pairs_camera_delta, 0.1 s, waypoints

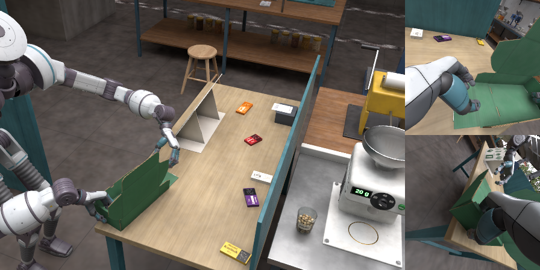R -416 354 1719, 34 86 37, 50 -50 71, 11, tips 21 43 152, 29 76 153, 5 73 153. L -201 131 1936, -47 88 -8, -85 -43 30, 42, tips 22 -27 153, 29 -89 154, 6 -90 154. Base. Camera 2135, 3 -80 -60

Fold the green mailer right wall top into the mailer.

R: position x=+3 y=-33 z=-27 rotation rx=-0.5 ry=-0.4 rz=-0.3 grip=+27 thumb thumb_x=+0 thumb_y=-14 thumb_z=+1 index index_x=+0 index_y=+13 index_z=+1 middle middle_x=+0 middle_y=+14 middle_z=+1 | L: position x=+0 y=+0 z=+0 rotation rx=-0.1 ry=+0.2 rz=-0.2 grip=+1 thumb thumb_x=+0 thumb_y=+0 thumb_z=+0 index index_x=+0 index_y=-1 index_z=+0 middle middle_x=+0 middle_y=+0 middle_z=+0 | base forward=+0 left=+0 turn_left=+0.0
